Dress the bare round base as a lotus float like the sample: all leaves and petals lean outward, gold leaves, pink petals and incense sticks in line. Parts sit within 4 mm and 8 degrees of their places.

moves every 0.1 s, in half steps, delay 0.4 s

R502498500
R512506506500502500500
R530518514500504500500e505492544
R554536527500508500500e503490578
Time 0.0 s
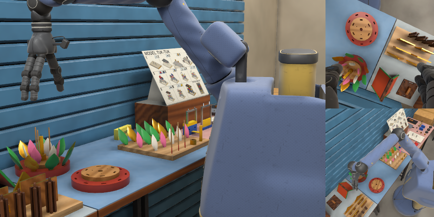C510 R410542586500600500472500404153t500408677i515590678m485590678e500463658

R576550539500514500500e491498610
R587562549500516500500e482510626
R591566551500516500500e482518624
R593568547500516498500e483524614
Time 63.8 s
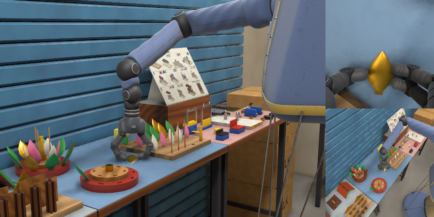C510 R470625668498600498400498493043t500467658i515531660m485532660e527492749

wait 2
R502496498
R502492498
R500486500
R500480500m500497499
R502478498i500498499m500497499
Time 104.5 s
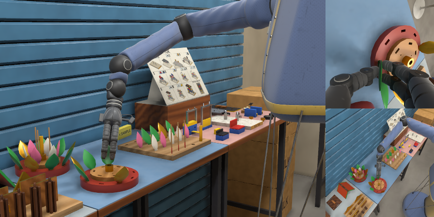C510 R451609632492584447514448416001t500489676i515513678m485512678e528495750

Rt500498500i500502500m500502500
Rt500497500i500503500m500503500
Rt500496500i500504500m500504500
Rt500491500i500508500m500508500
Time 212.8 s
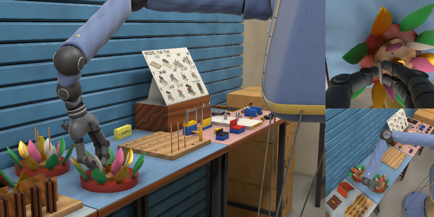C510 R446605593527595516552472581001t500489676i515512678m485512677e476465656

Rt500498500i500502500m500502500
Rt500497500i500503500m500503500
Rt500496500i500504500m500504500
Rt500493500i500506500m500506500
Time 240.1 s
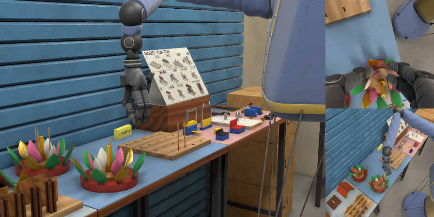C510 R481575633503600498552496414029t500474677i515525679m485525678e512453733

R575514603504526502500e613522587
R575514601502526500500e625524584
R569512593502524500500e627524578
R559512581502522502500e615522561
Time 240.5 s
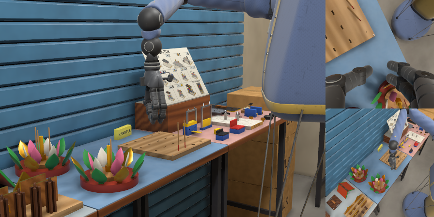C510 R495579653502600498536497407029t500474677i515525679m485525678e527456749

R539524552504514500500e570528537
R520536524502506500500e532526516
R504540506502502500500e506524504
R500534498
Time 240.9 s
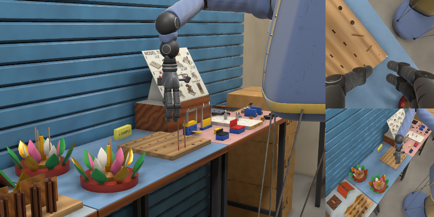C510 R510582675500600499518499402029t500474677i515525679m485525678e553460766

R502520496
R504504498
hold
hold
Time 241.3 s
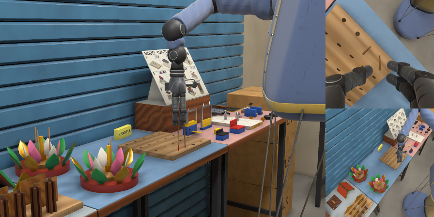C510 R516589682500600500511500401029t500474677i515525679m485525678e561465771

hold
hold
hold
R500496496
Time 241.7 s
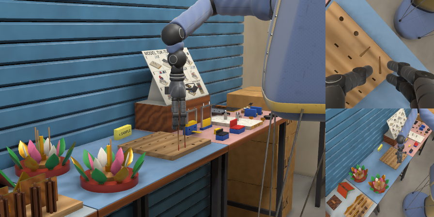C510 R516592682500600500511500401029t500474677i515525679m485525678e561467771

hold
R500498498
hold
hold
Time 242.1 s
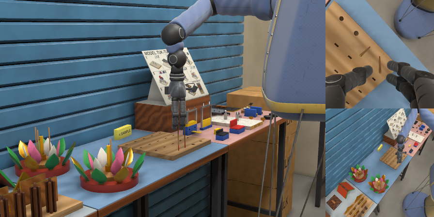C510 R516592682500600500511500401029t500474677i515525679m485525678e561467771

R500496496t500506500i500493500m500495500
R498496496
R498498496t500506500m500495500
R500498496t500505500i500495500m500495500
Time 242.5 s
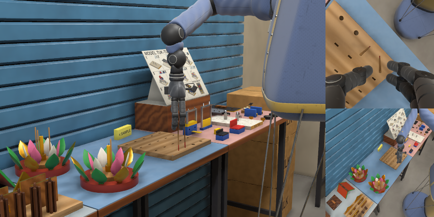C510 R515592682500600500511500401029t500474677i515525679m485525678e560467770

Rt500501500i500498500m500498500
Rt500504498i500496498m500497499
Rt500504500i500495500m500496500
Rt500505500i500494500m500495500
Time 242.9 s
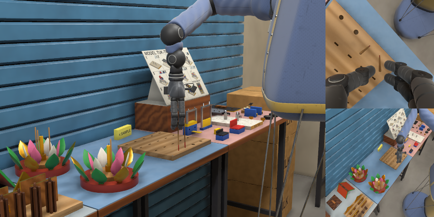C510 R515592682500600500511500401017t500480677i515518679m485520678e560467770

hold
Rt500505500i500494500m500495500
Rt500505500m500495500
Rt500505500m500495500
Rt500500499m500495500
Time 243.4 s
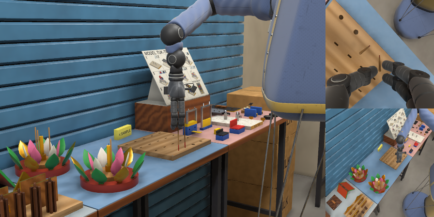C510 R515592682500600500511500401006t500485677i515512679m485515678e560467770

Rt500502498i500496498m500499499
R504498500500500502500i500495498
R506498500498500504500t500504499m500500499
R506496500
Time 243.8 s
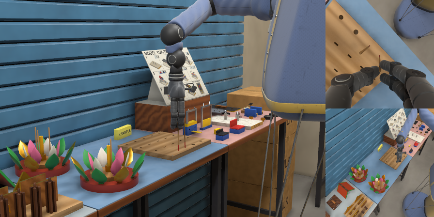C510 R515592682500600500511500401000t500489677i515509679m485510678e560467770

hold
hold
hold
R502490496
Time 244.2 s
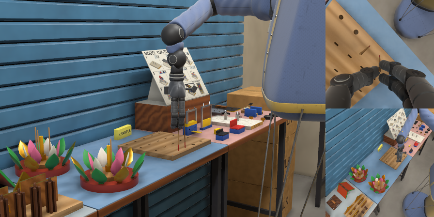C510 R515592682499600499511500401000t500489676i515508678m485509677e562467771

R502480498
R502472498
R502466496
R496452488500496500500
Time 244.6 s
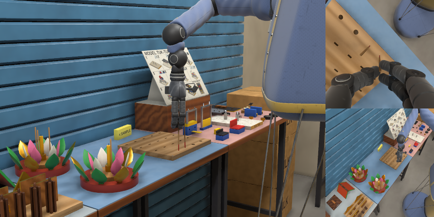C510 R515592682498600499511499401000t500490676i515508679m485508677e562467771

R484438476500492500500e488464490
R463428452500484498500
R445426429502478498500
R435430415502474496500
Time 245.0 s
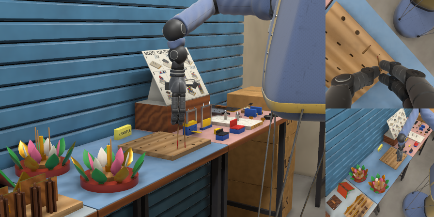C510 R515586682498600499511499401000t500490676i515508679m485508677e564464772

R433436411500472496500e405448433
R431448407498470498500e411452431
R429462405498468498500
R427480403500468498500
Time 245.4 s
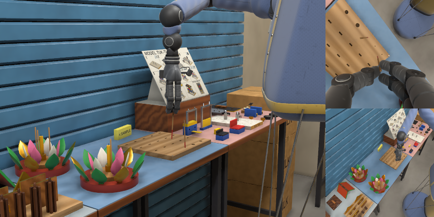C510 R506571671498600499524499403000t500490676i515508679m485508677e547453762

R423490399498468498500
R423498397498468498500e413494411
R425498399498466498500e419492407
R425498399498466500500e425496407
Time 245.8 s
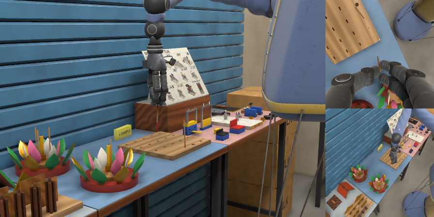C510 R493563654501600499543498410000t500490676i515508679m485508677e531445750

R427502401498468500500e433494407
R429522405498470500500e439478399
R437544417496474500500e445496403
R457564445498482500500e457528439
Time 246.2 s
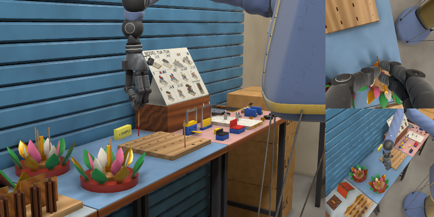C510 R474562631505600499566496425000t500490676i515508679m485508677e507442723

R482576474498492502500e472552470
R496566494
R502546500
R504522500500500502500
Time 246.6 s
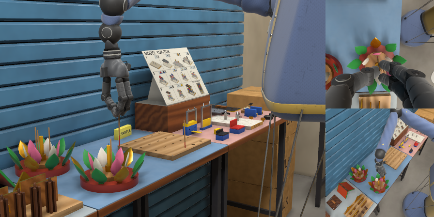C510 R459568612507600498580494440000t500490676i515508679m485508677e494442703

hold
R502498496
hold
hold
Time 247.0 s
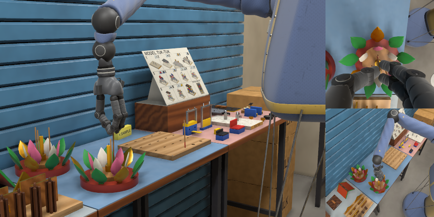C510 R457580611506600498581494442000t500490676i515508679m485508677e492448702

hold
R504500500
hold
R504498500
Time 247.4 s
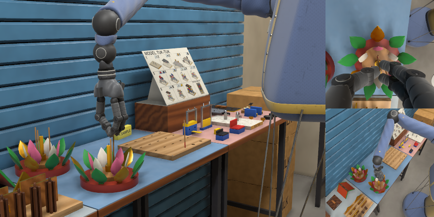C510 R457581610506600498581494442000t500490676i515508679m485508677e491449701

hold
hold
hold
R500500496498500498500
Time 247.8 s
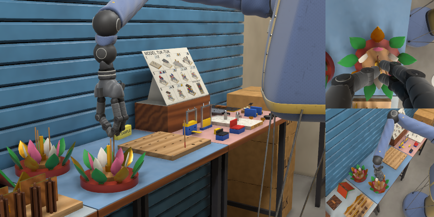C510 R457582611506600498581494442000t500490676i515508679m485508677e492449702

R500504496498500496500
R500506496
R502506498
R502502498
hold
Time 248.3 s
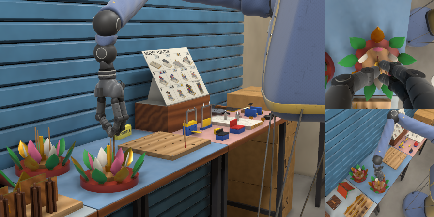C510 R457582611506600498581494442000t500490676i515508679m485508677e492450702

hold
hold
hold
R500496496
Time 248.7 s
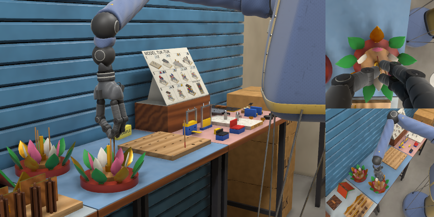C510 R457583611508600497581492442000t500490676i515508679m485508677e491451702

hold
R502498496
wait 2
R502500498
R504504500
hold
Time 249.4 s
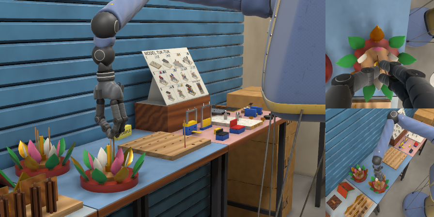C510 R457583610507600497581492442000t500490676i515508679m485508677e491451702

hold
hold
R498504496
R496510496
R496514498500500502500t500502500i500495498
